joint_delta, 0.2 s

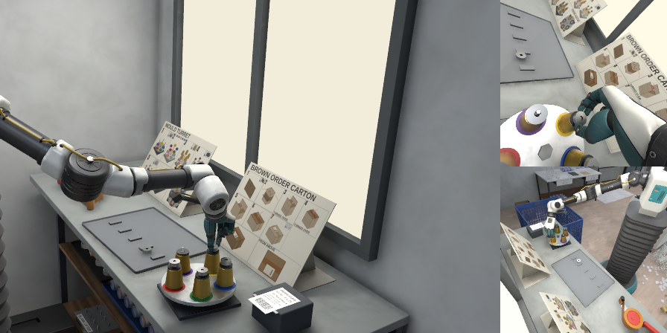R joints 12 62 56 88 -60 -52, 391 -653 134, 0 0 -100, 97 24 0, 23, tips 15 28 124, 23 66 125, 6 65 125, -10 40 66, -21 39 59. Torso joints 438. Base. Camera -827 -1286 827, 87 38 -31, 42 -90 7

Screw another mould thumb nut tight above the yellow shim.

R500500501500500501483t503525492i499490497m500490496r500500497l501500496 B500500500
